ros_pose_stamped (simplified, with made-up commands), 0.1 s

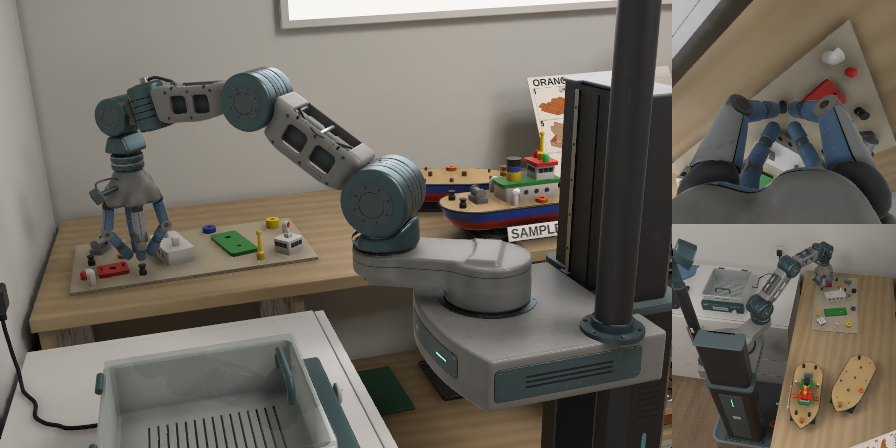R 602 -396 60, 0 0 -100, 15 -99 0, 22, tips 0 -21 157, 21 0 158, 0 21 158, -21 0 158. Base. Camera 548 1013 557, -22 -92 -32, -97 25 -4
pose: {position: {x: 0.6021, y: -0.3956, z: 0.0605}, orientation: {x: 0.997, y: 0.077, z: 0.002, w: 0.000}}
gripper: {position: 0.0223}
thumb: {thumb_x: 0.0000, thumb_y: -0.0205, thumb_z: 0.1569}
index: {index_x: 0.0207, index_y: 0.0000, index_z: 0.1577}
middle: {middle_x: 0.0000, middle_y: 0.0207, middle_z: 0.1575}
ring: {ring_x: -0.0209, ring_y: 0.0000, ring_z: 0.1576}
base: {forward: 0.0000, left: 0.0000, turn_left: 0.000}

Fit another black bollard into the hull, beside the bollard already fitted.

pose: {position: {x: 0.6017, y: -0.3945, z: 0.0372}, orientation: {x: 0.997, y: 0.077, z: 0.002, w: 0.001}}
gripper: {position: 0.0227}
thumb: {thumb_x: 0.0000, thumb_y: -0.0209, thumb_z: 0.1570}
index: {index_x: 0.0210, index_y: 0.0000, index_z: 0.1573}
middle: {middle_x: 0.0000, middle_y: 0.0204, middle_z: 0.1575}
ring: {ring_x: -0.0210, ring_y: 0.0000, ring_z: 0.1579}
base: {forward: 0.0001, left: 0.0000, turn_left: 0.000}
